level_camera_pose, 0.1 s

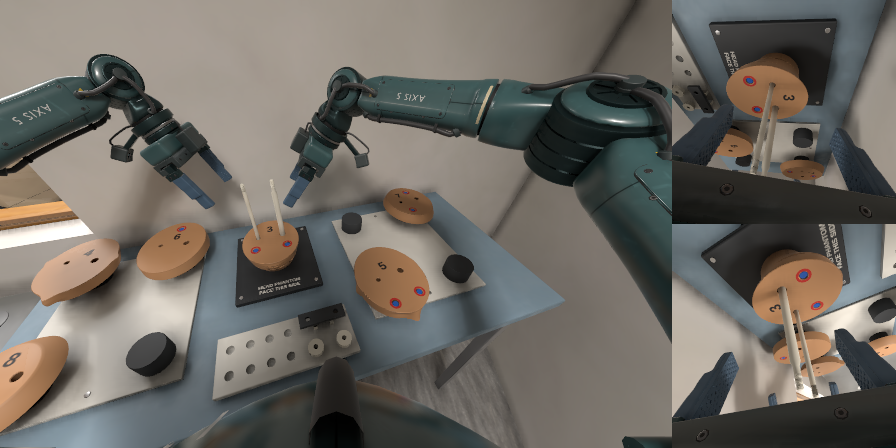R -91 248 417, -55 83 -3, 4 -1 -100, 95. L -251 246 409, 43 90 2, -3 -1 100, 95. Base. Head 0 40. Camera 458, 0 64 76, 100 0 0
R477562354445583497504499400095 L437561352543590502497499600095 B500500500 E500500

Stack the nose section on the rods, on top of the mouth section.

R475551355444583505490500400095 L435551358536593498510499600095
